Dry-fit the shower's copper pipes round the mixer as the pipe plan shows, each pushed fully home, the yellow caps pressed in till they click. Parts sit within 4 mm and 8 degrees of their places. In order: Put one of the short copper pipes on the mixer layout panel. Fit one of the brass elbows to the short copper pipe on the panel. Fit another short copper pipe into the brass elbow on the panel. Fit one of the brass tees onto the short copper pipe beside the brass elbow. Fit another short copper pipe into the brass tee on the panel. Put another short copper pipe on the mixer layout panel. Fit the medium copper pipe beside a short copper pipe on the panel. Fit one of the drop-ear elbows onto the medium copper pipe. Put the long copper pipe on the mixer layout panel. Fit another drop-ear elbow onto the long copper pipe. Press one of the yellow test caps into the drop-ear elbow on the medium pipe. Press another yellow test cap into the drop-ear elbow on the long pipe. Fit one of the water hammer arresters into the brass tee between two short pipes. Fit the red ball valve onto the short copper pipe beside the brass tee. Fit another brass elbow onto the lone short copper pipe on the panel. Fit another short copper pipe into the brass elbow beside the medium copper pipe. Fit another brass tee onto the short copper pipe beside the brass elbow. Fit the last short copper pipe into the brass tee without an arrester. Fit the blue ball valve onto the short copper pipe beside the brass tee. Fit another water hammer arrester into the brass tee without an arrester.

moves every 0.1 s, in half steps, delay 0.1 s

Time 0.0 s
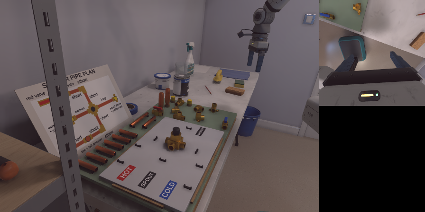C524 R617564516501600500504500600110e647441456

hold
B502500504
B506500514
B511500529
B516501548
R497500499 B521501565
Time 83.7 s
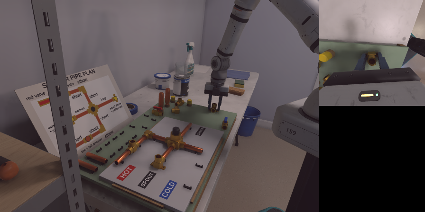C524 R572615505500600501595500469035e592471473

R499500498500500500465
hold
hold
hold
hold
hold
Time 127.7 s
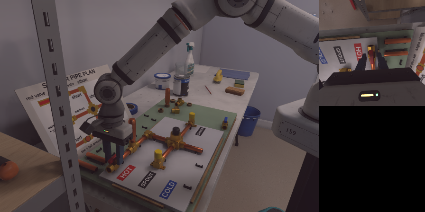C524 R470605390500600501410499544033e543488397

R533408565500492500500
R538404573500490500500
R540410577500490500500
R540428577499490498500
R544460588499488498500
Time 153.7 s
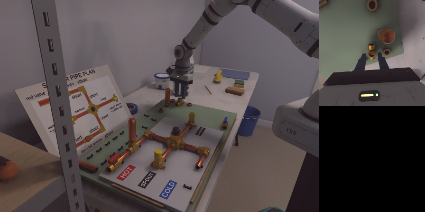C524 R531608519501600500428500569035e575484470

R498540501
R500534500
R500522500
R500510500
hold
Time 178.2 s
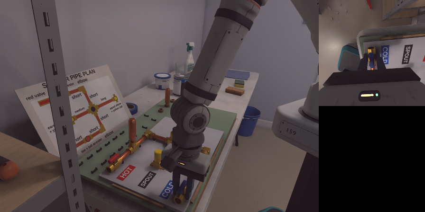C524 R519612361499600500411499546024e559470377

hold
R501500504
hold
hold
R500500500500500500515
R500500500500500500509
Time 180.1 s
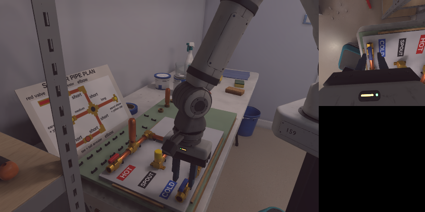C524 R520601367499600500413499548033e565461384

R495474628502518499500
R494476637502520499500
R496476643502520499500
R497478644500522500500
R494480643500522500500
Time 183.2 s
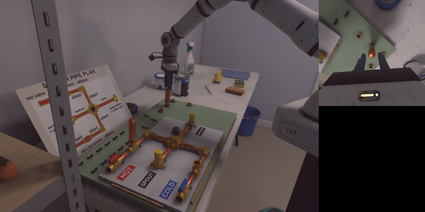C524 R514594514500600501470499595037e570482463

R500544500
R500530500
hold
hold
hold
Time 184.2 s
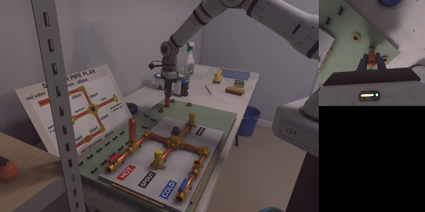C524 R514602514500600501470499595024e568486465

hold
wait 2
R499486498
R500472496
R503460480
R507460457
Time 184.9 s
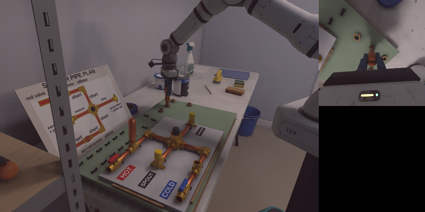C524 R514598513500600501470499595024e569482463

R509466422
R514474396
R517480376
R519480369
R518480367
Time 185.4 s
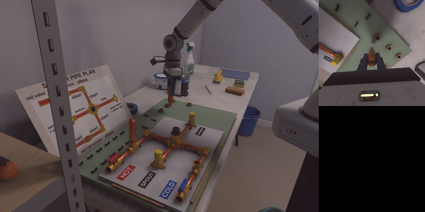C524 R518591487500600501470499595024e572467449

R518478367
R518480367
R518480365
R518480365
R518480367
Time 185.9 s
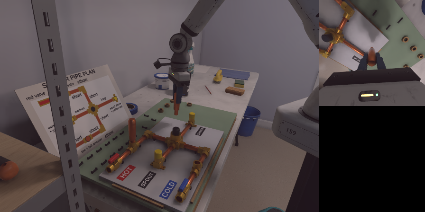C524 R522586454500600501470499595024e575454430

R518480367
R518480367
R518484365
R519488364
R518498365
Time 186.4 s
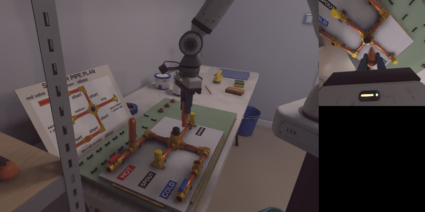C524 R527582421500600501470499595024e580447412

R516506368
R516512377
R513512388
R512512408
R509512428
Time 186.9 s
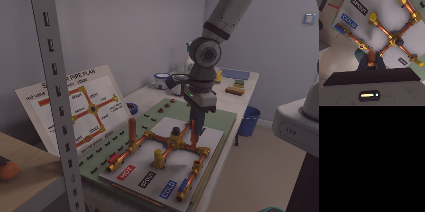C524 R531584391500600501470499595024e580447398

R506512453
R502512471
hold
hold
hold
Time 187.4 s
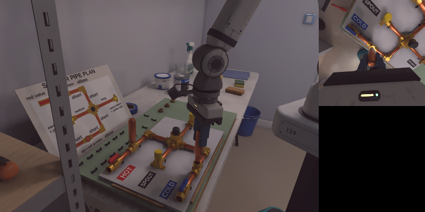C524 R532587385500600500470499595024e579448394

R500500500
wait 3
R500500500
R501504502
R501506502
R501508502
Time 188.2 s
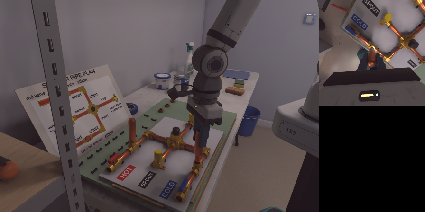C524 R532588385500600500470499595024e578449394

R500508500
R500510500
R500510500
R500510500
R500512500
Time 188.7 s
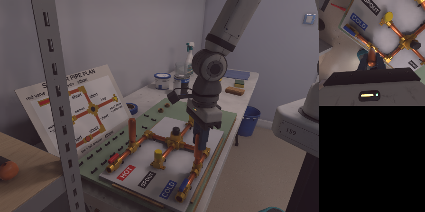C524 R532590385500600500470499595024e576450394

R500512500
R500512500
R500510500
R500508500
hold
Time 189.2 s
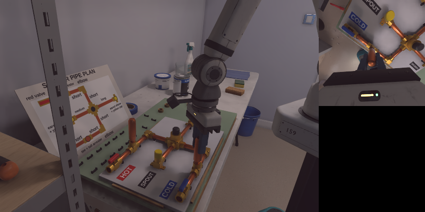C524 R532593385500600500470499595024e574452393

R500500500
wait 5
R500498500500500500514
R500498500500500500509
hold
hold
hold
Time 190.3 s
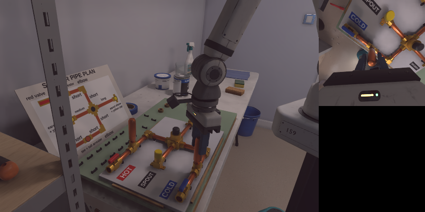C524 R532593385500600500470499595033e574451393

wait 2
R500484500
R500466500500500500540
R501438502500500500540
R503418507500500500540
R504414528500500500540
R510424554500500500540
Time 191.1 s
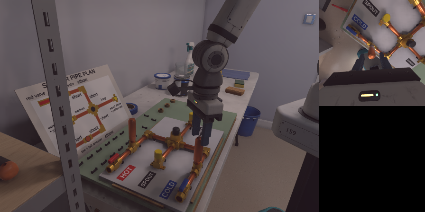C524 R532580386499600501470499595054e586443396

R513432587500500500540
R517432607500500500540
R519434613500500500534
R519440606
R514450589
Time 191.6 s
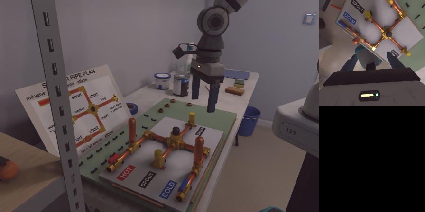C524 R536562409499600500470500595099e602436407

R512460570
R508474548
R505484530
R501494515
hold
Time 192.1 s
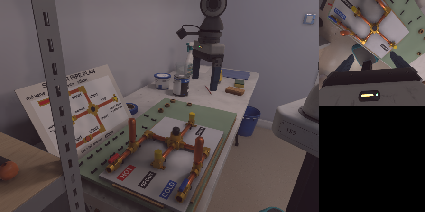C524 R538555422499600500470500595110e607435409

hold
hold
hold
hold
hold
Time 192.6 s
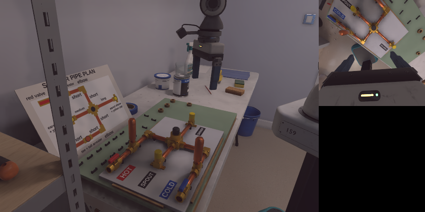C524 R538555423500600501470499595110e607435409

hold
hold
hold
hold
hold
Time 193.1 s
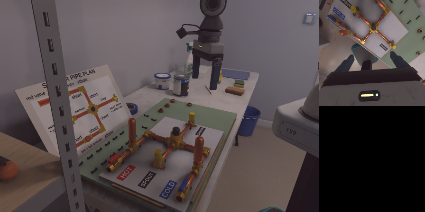C524 R538555423500600501470499595110e607435409

done
